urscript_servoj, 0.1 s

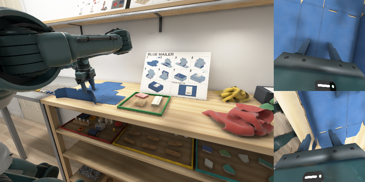R joints 95 18 -101 100 87 -79 -8, 434 -17 70, 9 0 -100, 100 1 9, 60. L joints 74 31 -85 72 104 -64 -56, 552 88 18, 1 -51 -86, -100 -1 0, 59. Torso joints 355. Base. Camera -132 -590 321, 86 39 -34, 40 -91 -3
servoj([1.6504, 0.3124, -1.7684, 1.7377, 1.5257, -1.3732, -0.1475]) # right
rq_move(117) # right
servoj([1.2995, 0.5492, -1.4875, 1.2618, 1.8075, -1.1108, -0.9802]) # left
rq_move(117) # left
set_torso([0.355])
set_base([0.000, 0.000, 0.0000])

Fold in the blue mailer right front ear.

servoj([1.6335, 0.3866, -1.7976, 1.8354, 1.5435, -1.3588, -0.1302]) # right
servoj([1.2843, 0.5418, -1.5009, 1.2519, 1.7942, -1.1031, -0.9897]) # left
rq_move(115) # left
set_base([0.000, 0.000, -0.0003])
